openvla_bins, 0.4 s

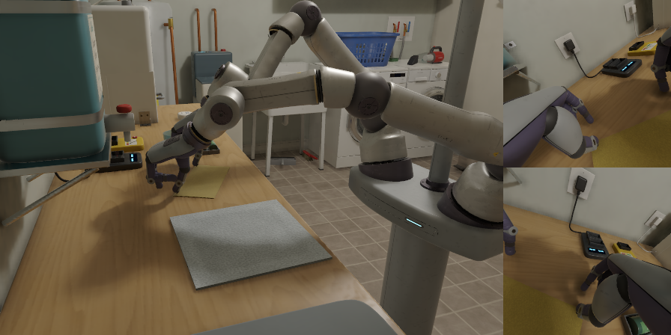R -175 -19 1081, 0 98 19, -98 -4 21, 6, tips 16 31 137, 24 71 138, 5 37 99, -11 31 88. L -196 43 911, -12 85 52, 99 12 2, 6, tips 17 -31 137, 24 -71 138, 6 -36 99, -11 -31 88. Camera 398, 0 -93 -37

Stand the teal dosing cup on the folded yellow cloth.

129 116 123 128 128 128 14 128 128 128 128 128 128 128 128 128 128 128 128 129 116 123 128 128 128 15 128 128 128 128 128 128 128 128 128 128 128 128
